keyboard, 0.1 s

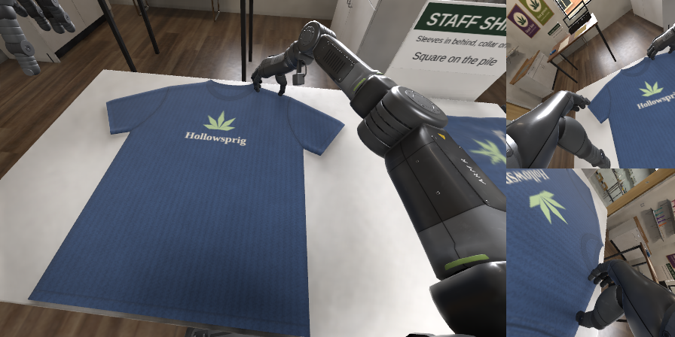R 66 431 621, 4 96 28, -96 -4 27, 62, tips 15 9 125, 21 85 125, 4 86 125, -12 86 122, -28 88 109. L -279 146 308, 0 100 0, 15 0 -99, 96, tips 15 12 123, 21 -106 124, 4 -106 125, -13 -107 122, -28 -104 102. Base. Head -9 46. Camera 451, 2 82 57, 100 -3 0

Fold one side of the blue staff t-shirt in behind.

-
